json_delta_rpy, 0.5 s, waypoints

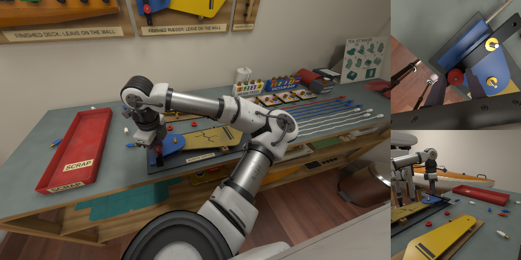R 567 25 85, 0 0 -100, 87 -50 0, 38. Base. Camera 248 -23 474, 68 -20 -71, -29 -96 0

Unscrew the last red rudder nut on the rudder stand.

{"arm": {"position": {"x": 0.1, "y": 0.0, "z": -0.3}, "rotation": {"roll": 0.1, "pitch": 0.0, "yaw": -29.5}}}
